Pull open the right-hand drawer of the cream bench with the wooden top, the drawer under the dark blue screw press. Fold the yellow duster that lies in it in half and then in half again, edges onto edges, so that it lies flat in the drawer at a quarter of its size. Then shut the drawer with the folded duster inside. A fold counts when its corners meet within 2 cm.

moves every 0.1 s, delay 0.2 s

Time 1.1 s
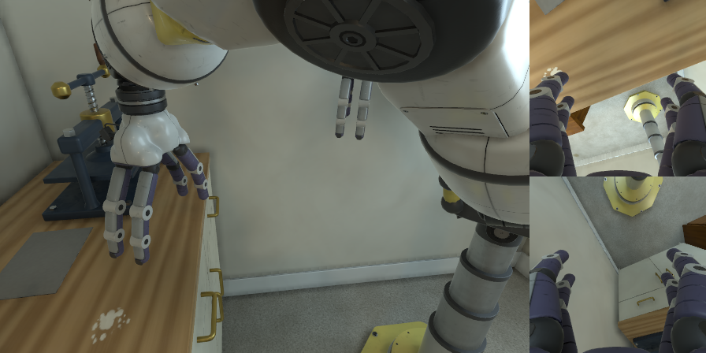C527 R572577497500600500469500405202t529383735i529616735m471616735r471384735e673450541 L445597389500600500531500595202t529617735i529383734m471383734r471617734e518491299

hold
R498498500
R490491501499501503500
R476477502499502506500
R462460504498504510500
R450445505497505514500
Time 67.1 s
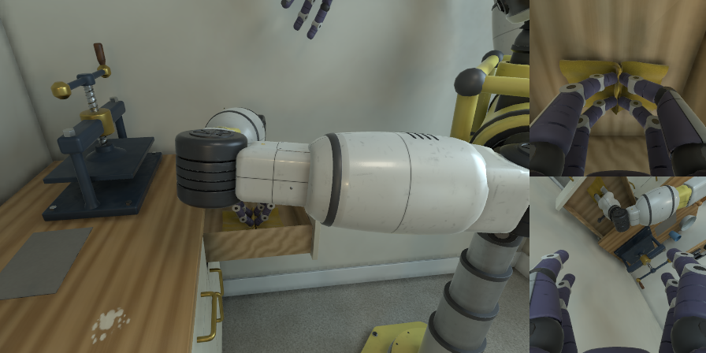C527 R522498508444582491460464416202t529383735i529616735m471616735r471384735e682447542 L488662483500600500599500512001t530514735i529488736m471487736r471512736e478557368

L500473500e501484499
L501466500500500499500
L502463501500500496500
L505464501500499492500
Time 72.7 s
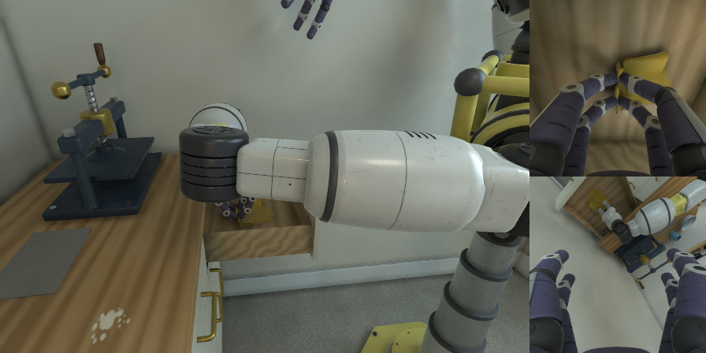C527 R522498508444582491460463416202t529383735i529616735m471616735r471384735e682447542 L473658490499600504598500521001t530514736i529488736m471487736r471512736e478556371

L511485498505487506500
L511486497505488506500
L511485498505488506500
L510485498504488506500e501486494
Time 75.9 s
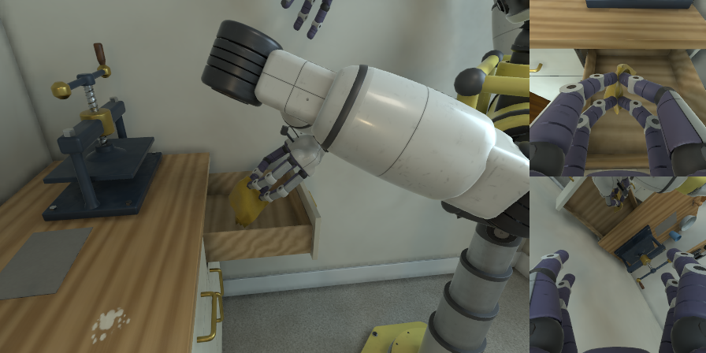C527 R522498508444582491460464416202t529383735i529616735m471616735r471384735e682447542 L494623467422561491488499599001t529514735i529488736m471487736r471512736e491519395

L500500500
hold
hold
hold
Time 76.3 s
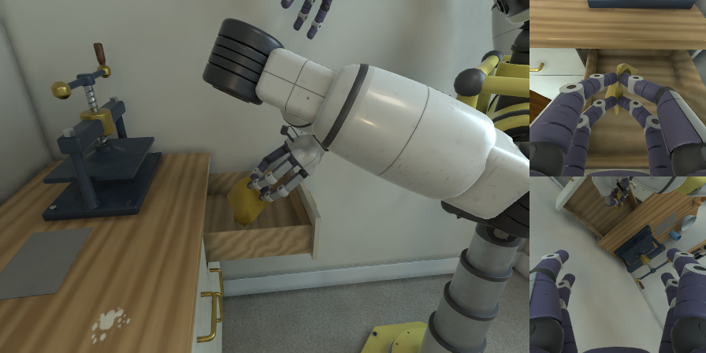C527 R522498508444582491460464416202t529383735i529616735m471616735r471384735e682448542 L495624467422562490488500599001t529514735i529488736m471487736r471512736e491519395

hold
hold
hold
hold
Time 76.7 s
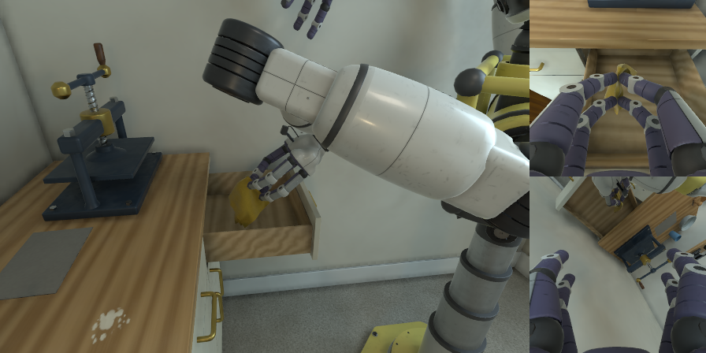C527 R522498508444582491460464416202t529383735i529616735m471616735r471384735e682448542 L495624467422562490488500599001t529514735i529488736m471487736r471512736e491519395

hold
hold
hold
hold
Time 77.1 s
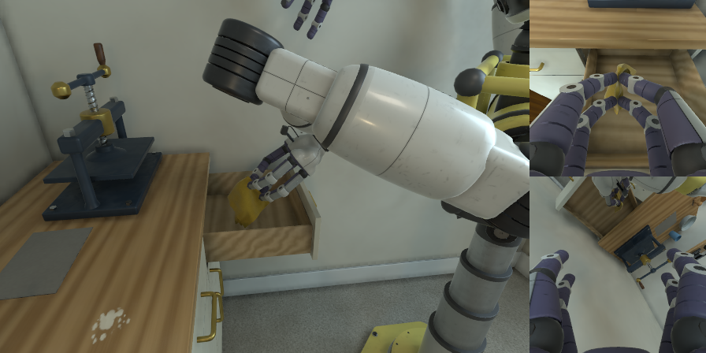C527 R522498508444582491460464416202t529383735i529616735m471616735r471384735e682448542 L494624467422562490488500599001t529514735i529488736m471487736r471512736e491519395

hold
hold
hold
hold
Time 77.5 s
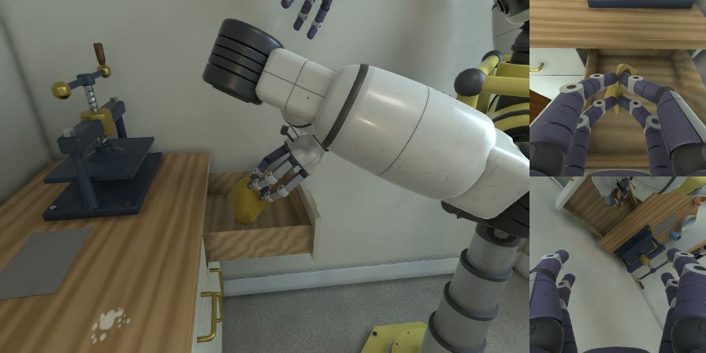C527 R522498508444582491460464416202t529383735i529616735m471616735r471384735e682448542 L494624467422562490488500599001t529514735i529488736m471487736r471512736e491519395

hold
hold
hold
L497501499500501498500e500494493
L494501499500503496500e498489483
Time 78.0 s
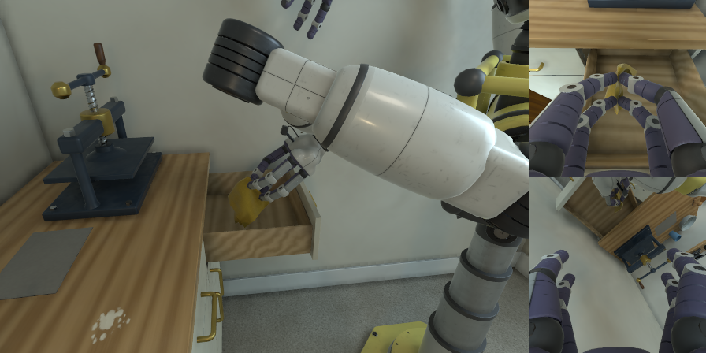C527 R522498508444582491460464416202t529383735i529616735m471616735r471384735e682448542 L494624467422562490488500599001t529514735i529488736m471487736r471512736e491519395

L491501498500506492500e494490468
L490501498500508490500
L488503497500509488500
L487503497500510488500
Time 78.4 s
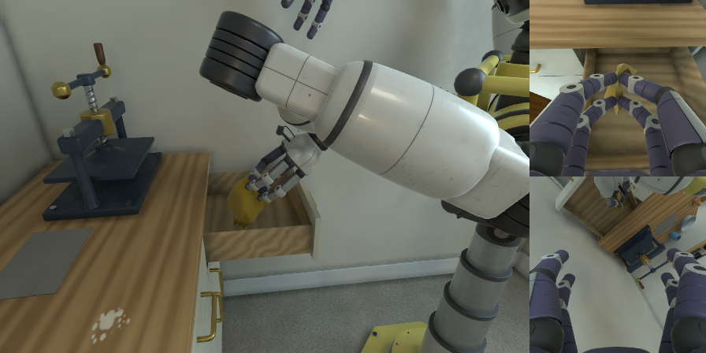C527 R522498508444582491460463416202t529383735i529616735m471616735r471384735e683447542 L491625467428569495495502600001t529514735i529488736m471487736r471512736e489516384

L487502498500509489500
L488502498501509489500
L488502498501509489500
L487504498500509489500
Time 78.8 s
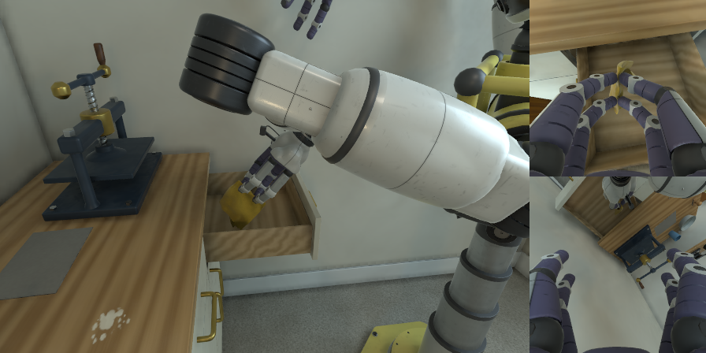C527 R522498508444582491460463416202t529383735i529616735m471616735r471384735e683447542 L487626466438579503507502600001t529514735i529488736m471487736r471512736e486518365

L492511504500508492500
L497516512500507495500
L502515518500508497500e497507503
L504510522500510498500e498503505
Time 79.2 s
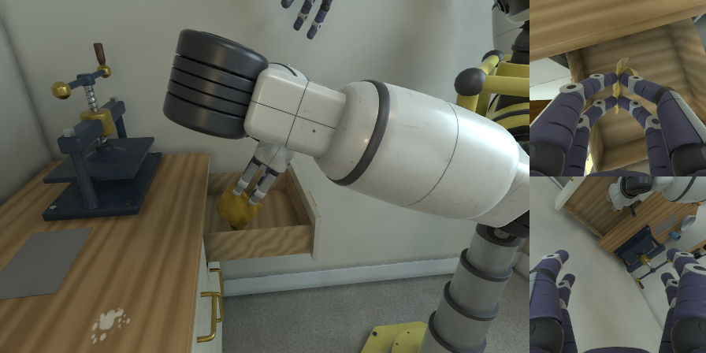C527 R522498508444582491460463416202t529383735i529616735m471616735r471384735e682447542 L484630467451586509520501598001t529514735i529488736m471487736r471512736e484523355

L505507523500512498500e499503506
L505507523500512497500
L504508523500511496500
L504509523499511495500
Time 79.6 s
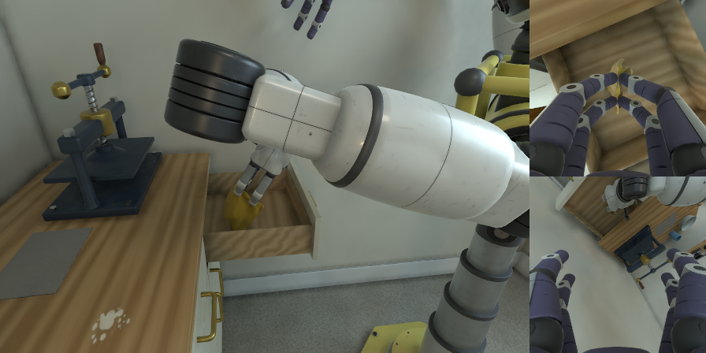C527 R522498508444582491460464416202t529383735i529616735m471616735r471384735e682447542 L485634476455588515534501594001t529514735i529488736m471487736r471512736e483525359

L504511523498510495500
L504513524498510494500
L504515524498509494500e499508516
L504517523497508493500e499509518
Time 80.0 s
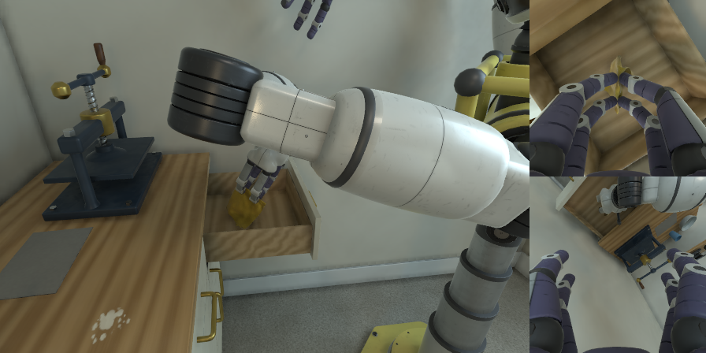C527 R522498508444582491460464416202t529383735i529616735m471616735r471384735e682447542 L487639488466592518549501587001t530514735i529488736m471487736r471512736e483528365

L504518523497508493500e499511520
L503519523496507493500
L503519522496506492500
L503518521495505492500
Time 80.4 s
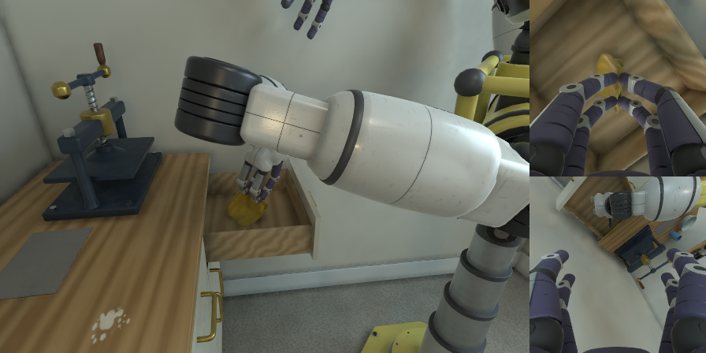C527 R522498508444582491460464416202t529383735i529616735m471616735r471384735e682447542 L489646496476596516558501582001t530514735i529488736m471487736r471512736e482532375

L502518520495504493500
L502517518495503493500
L502515516495502493500
L502514515495501494500
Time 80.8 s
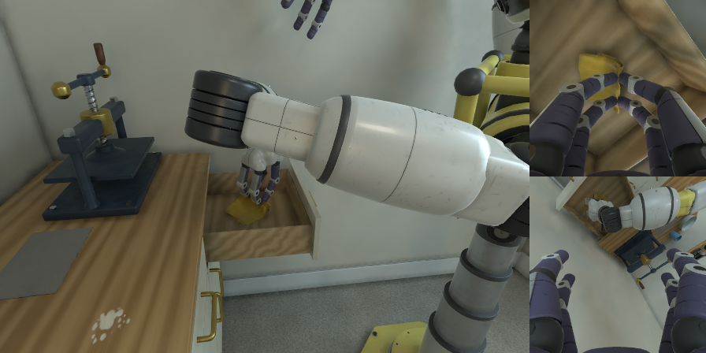C527 R522498508444582491460464416202t529383735i529616735m471616735r471384735e682447541 L491655505490599507564501577001t530514735i529488736m471487736r471512736e483539387

L502513513496501495500
L501511511497501496500
L500506506
hold
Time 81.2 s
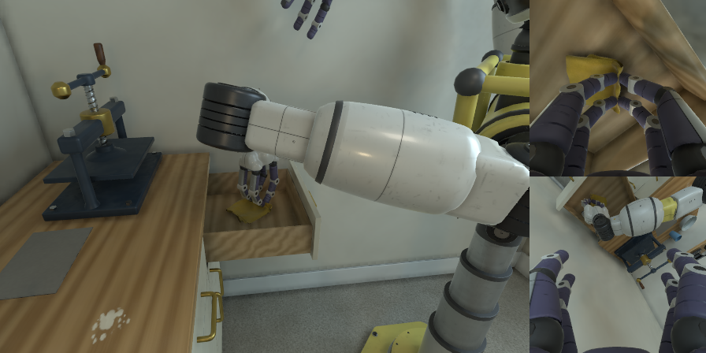C527 R522498508444582491460464416202t529383735i529616735m471616735r471384735e682447542 L492660511500600500565500576001t530514735i529488736m471487736r471512736e485546397

hold
hold
hold
hold
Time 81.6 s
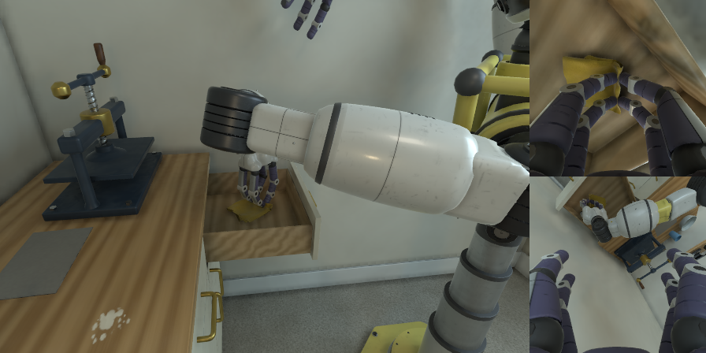C527 R522498508444582491460464416202t529383735i529616735m471616735r471384735e682447542 L492661511500600500565500576001t530514735i529488736m471487736r471512736e485546397

hold
Lm500498500r500502500
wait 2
Lm500498500r500502500
Lm500498500r500502500
hold
Lm500498499r500502499
hold
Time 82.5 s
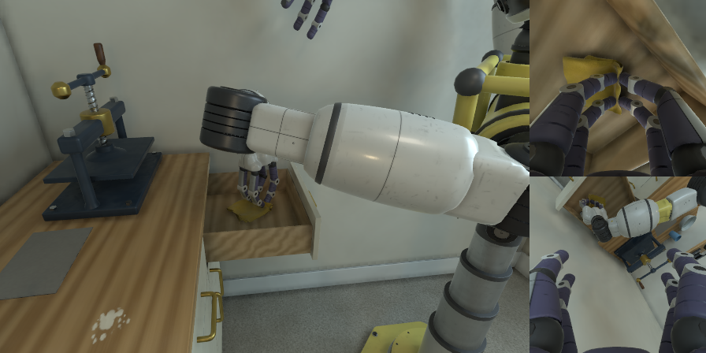C527 R522498508444582491460464416202t529383735i529616735m471616735r471384735e682447542 L492661511500600500565500576001t530514735i529488736m471483735r471516735e485546397

Lm500498499r500502499
hold
Lm500498499r500502499
hold
L500499500m500498499r500502499
L500493497500498501500
L500485494501495502500m500498499r500502499
L499477491502493503500r500502499
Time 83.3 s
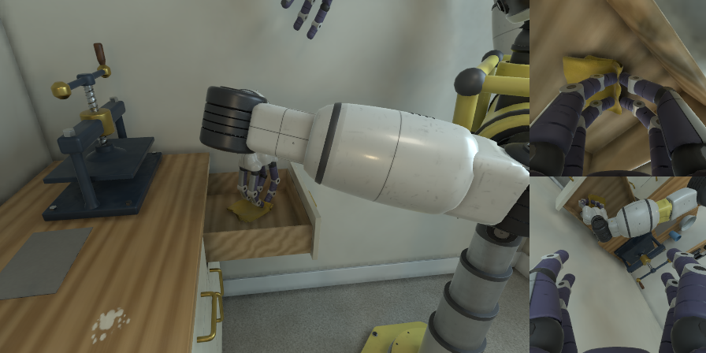C527 R521498508444582491460464416202t529383735i529616735m471616735r471384735e682447542 L492659510499600500564501577001t530514735i529488736m471480734r471519733e485545397

L498472488502491504500m500498500r500503500e499478484
L497471485502490504500m500497500r500504500e500475482
L497471483501490504500m500497500r500504501
L496472479501490504500m500497500r500504501
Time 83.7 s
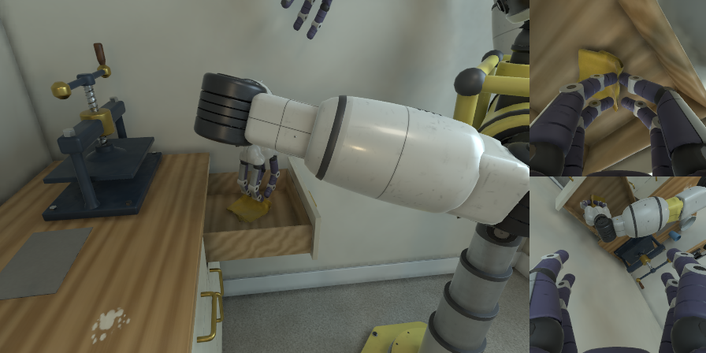C527 R521498508444582491460463416202t529383735i529616735m471616735r471384735e682447542 L491649506493600503554501584001t530514735i529488736m471479733r471522733e484536390

L496472477501491503500m500496501r500504501
L495474474501491503500m500496501r500504501
L495476474501491503500m500496500r500504500
L494478472501491504500m500496500r500504500
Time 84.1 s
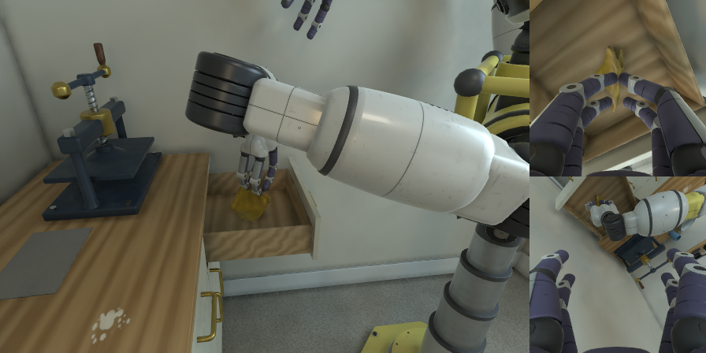C527 R522498508444582491460463416202t529383735i529616735m471616735r471384735e682448542 L489637497486599505542501591001t530514735i529488736m471474734r471526734e484528379

L494480470501491503500m500496500r500504500e502483473
L494483469500492503500m500496501r500504501
L494484468500493503500m500495501r500504501
L494487468500493503500
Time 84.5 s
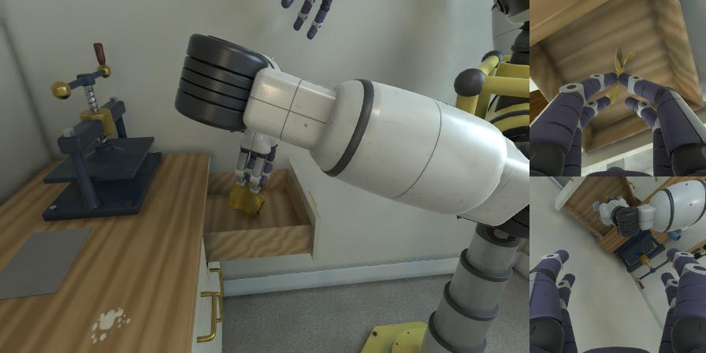C527 R522498508444582491460463416202t529383735i529616735m471616735r471384735e683448542 L487628484480598506530500595001t529514735i529488736m471470734r471531734e485521365

L493488468500493502500
L495490475500494502500
L496494483499496501500
L498497492
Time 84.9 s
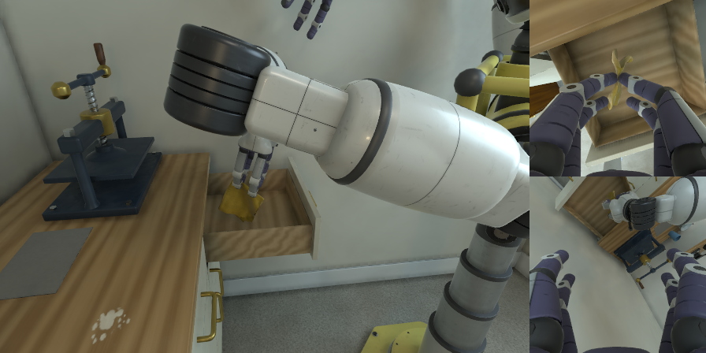C527 R522498508444582491460463416202t529383735i529616735m471616735r471384735e683448542 L484623472475597507521499598001t529514735i529488736m471466735r471533735e485520352

L499499498498499500500
hold
hold
hold
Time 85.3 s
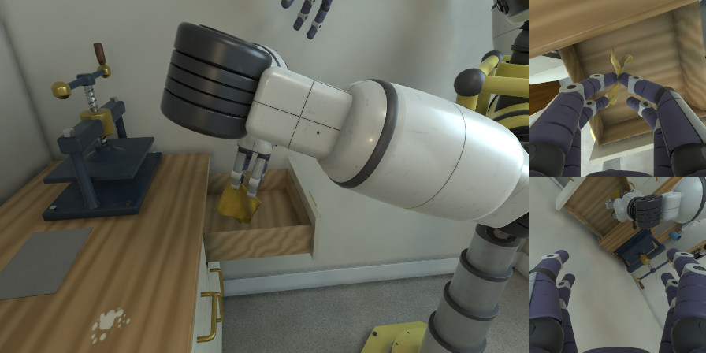C527 R522498508444582491460464416202t529383735i529616735m471616735r471384735e682448542 L484622469475597505519500598001t529514735i529488736m471466735r471533735e486519351

hold
hold
hold
hold
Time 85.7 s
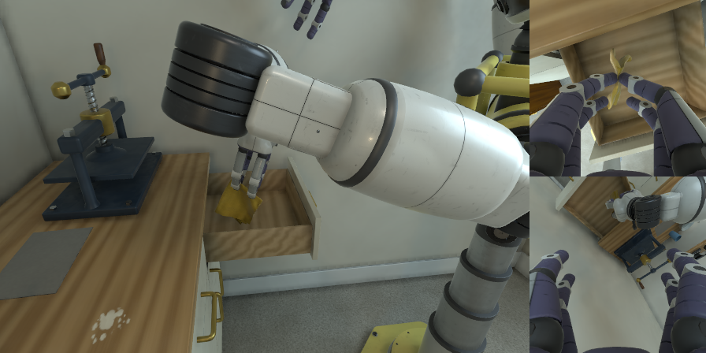C527 R522498508444582491460464416202t529383735i529616735m471616735r471384735e682448542 L484622469475597505519500598001t529514735i529488736m471466735r471533735e486519351

hold
hold
hold
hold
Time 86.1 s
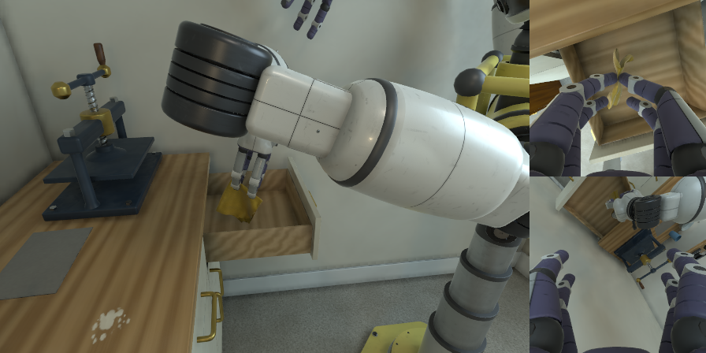C527 R522498508444582491460464416202t529383735i529616735m471616735r471384735e682448542 L484622469475597504519500598001t529514735i529488736m471466735r471533735e486519351

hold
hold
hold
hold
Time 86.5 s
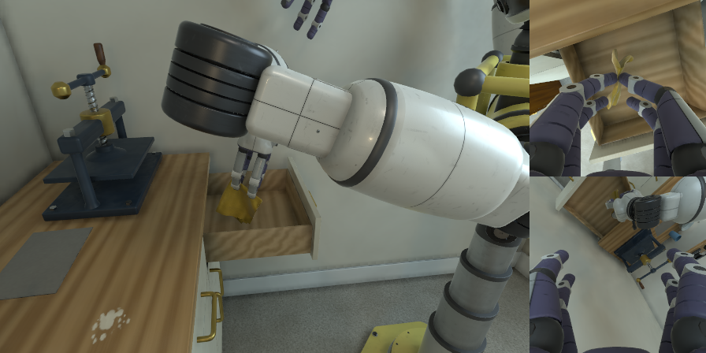C527 R522498508444582491460464416202t529383735i529616735m471616735r471384735e682448542 L484622469475597505519500598001t529514735i529488736m471466735r471533735e486519351

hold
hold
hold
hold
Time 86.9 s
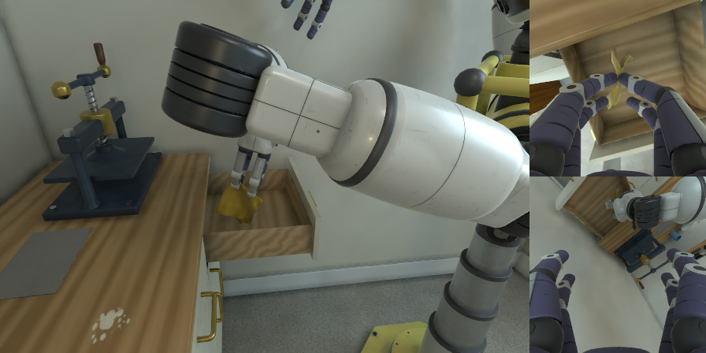C527 R522498508444582491460464416202t529383735i529616735m471616735r471384735e682448542 L484622469475597505519500598001t529514735i529488736m471466735r471533735e486519351

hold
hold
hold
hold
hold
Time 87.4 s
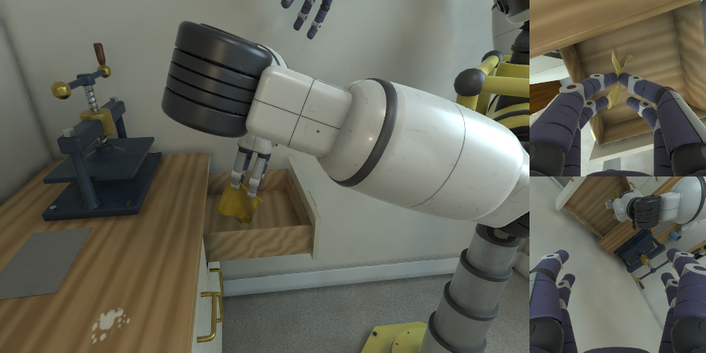C527 R522498508444582491460464416202t529383735i529616735m471616735r471384735e682448542 L484622469475597505519500598001t529514735i529488736m471466735r471533735e486519351

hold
L502500500501500503500
L503500500502500506500
L506500500502500510500e503491505
L507501500502500513500e504488510
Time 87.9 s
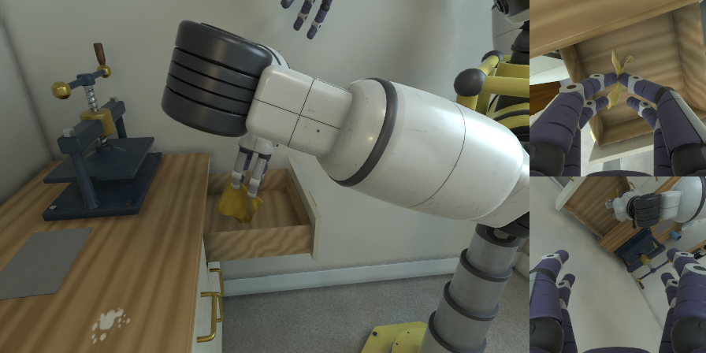C527 R522498508444582491460464416202t529383735i529616735m471616735r471384735e682448542 L484622469469595506519500598001t529514735i529488736m471466735r471533735e486518351

L508501500503500514500e505487513
L508500500503500515500
L509500500503500515500
L509501500502500515500
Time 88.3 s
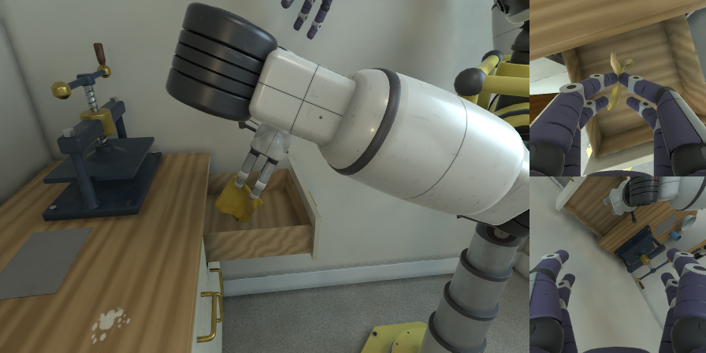C527 R521498508444582491460464416202t529383735i529616735m471616735r471384735e682447542 L486622470452587509518499598001t529514735i529488736m471466735r471533735e488513356

L508501500502500514500
L507502500502500515500
L508502500502500515500
L508502501502500515500
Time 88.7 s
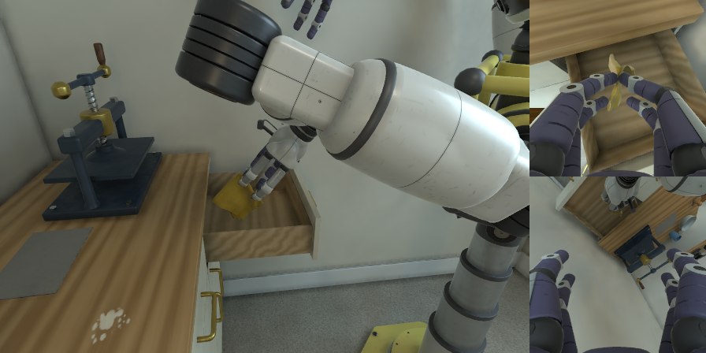C527 R522498508444582491460464416202t529383735i529616735m471616735r471384735e682447542 L489622470435575513519500598001t529514735i529488736m471466735r471533735e489511367

L507501501502500514500e508497539
L507502500502500513500
L506501500502500511500
L504501500501499508500
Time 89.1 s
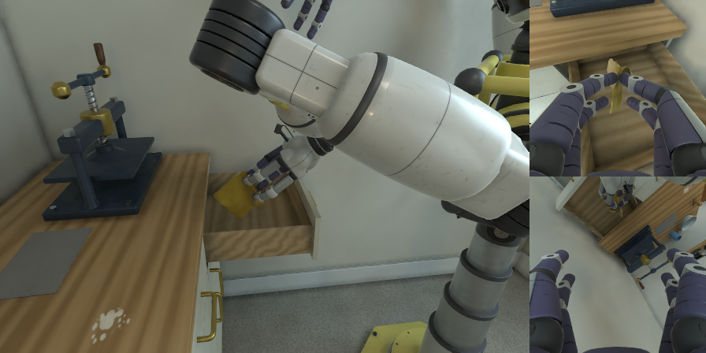C527 R522498508444582491460464416202t529383735i529616735m471616735r471384735e682447542 L491622470421559516519499598001t529514735i529488736m471466735r471534735e491510382

hold
hold
hold
hold
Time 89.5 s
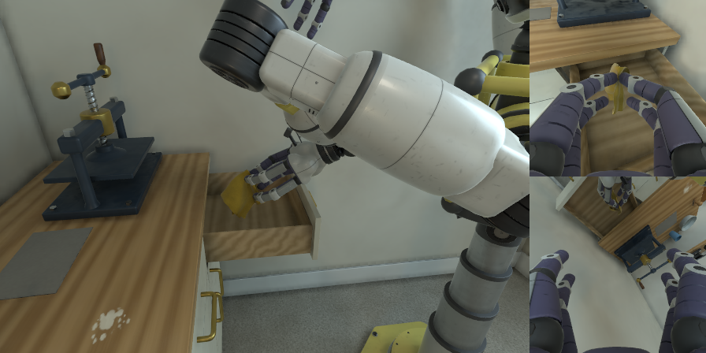C527 R522498508444582491460464416202t529383735i529616735m471616735r471384735e682447542 L492622470417553516519500598001t529514735i529488736m471466735r471534735e492511388

hold
hold
L500500500
hold
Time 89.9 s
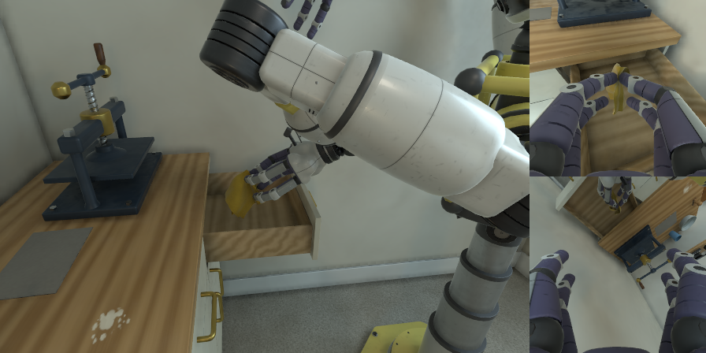C527 R522498508444582491460464416202t529383735i529616735m471616735r471384735e682447542 L492622470417553516519500598001t529514735i529488736m471466735r471534735e492511388

hold
hold
hold
hold
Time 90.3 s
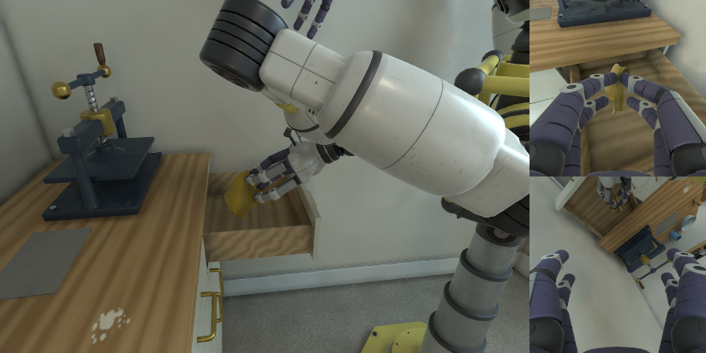C527 R522498508444582491460464416202t529383735i529616735m471616735r471384735e682447542 L492622470417553516519500598001t529514735i529488736m471466735r471534735e492511388

hold
hold
hold
hold
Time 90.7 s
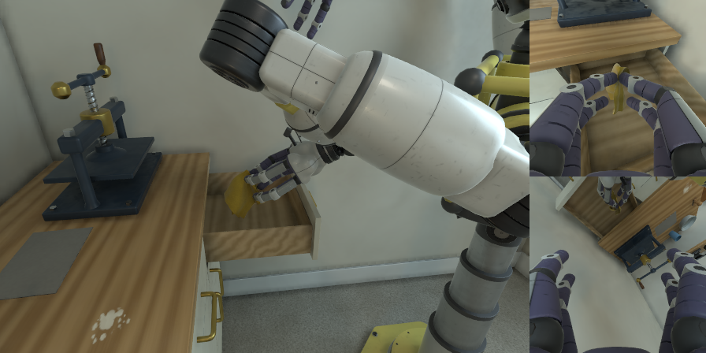C527 R522498508444582491460464416202t529383735i529616735m471616735r471384735e682447542 L492622470417553516519500598001t529514735i529488736m471466735r471534735e492511388

hold
hold
hold
hold
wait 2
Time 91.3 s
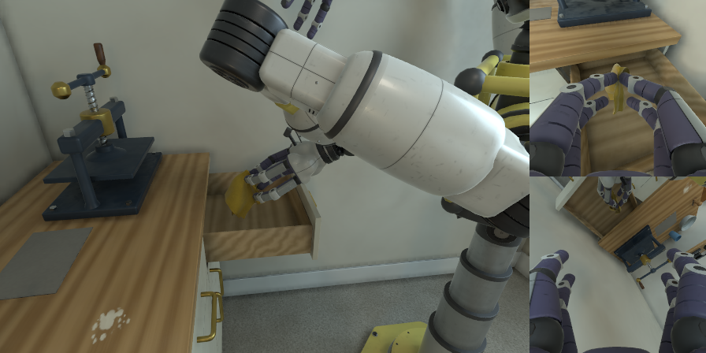C527 R522498508444582491460464416202t529383735i529616735m471616735r471384735e682447542 L492622470417553516519500598001t529514735i529488736m471466735r471534735e492511388

hold
L500500500499500498500
L499499500499500494500
L499498500498500490500
L499498500498500487500
L498498500497501485500
